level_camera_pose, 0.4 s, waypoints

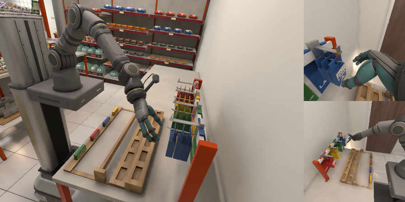R 52 300 357, 69 71 -16, -23 0 -97, 62, tips 13 2 105, 17 76 106, 3 76 105. Base. Camera 1313, 5 48 87, 99 -11 0
R513575339569571484477500403062t500500500i500500500m500500500 B500500500

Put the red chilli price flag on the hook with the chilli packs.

B499500500
